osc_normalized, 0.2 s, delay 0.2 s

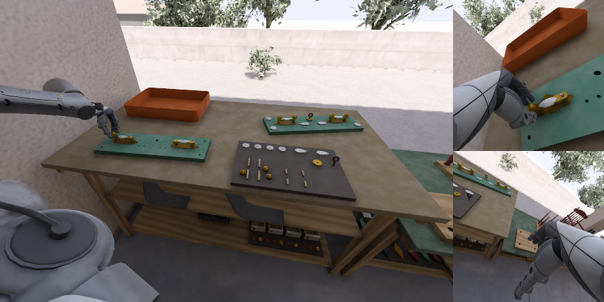R 501 -450 255, 0 0 -100, 100 0 0, 104, tips 9 -10 133, 25 112 135, 7 113 135, -11 113 131. L 451 782 68, -1 -1 -100, -86 -51 2, 23, tips 15 -31 134, 26 -70 136, 7 -70 135, -11 -44 70. Base. Head 29 39. Camera 127 43 484, 68 38 -63, 49 -87 0

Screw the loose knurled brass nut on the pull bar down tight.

[0.000, 0.000, 0.000, 0.000, 0.000, 0.000, -1.00, 0.000, 0.000, 0.000, 0.000, 0.000, 0.000, 0.000, 0.000, 0.000, 0.000, 0.000, 0.000, 0.004, -0.004, 0.003, 0.001, -0.006, 0.585, 0.57, 0.000, 0.000, 0.000, 0.000, 0.000, 0.000, 0.000, 0.000, 0.000, 0.000, 0.000, 0.000, 0.000, 0.000, 0.000, 0.000, 0.000]
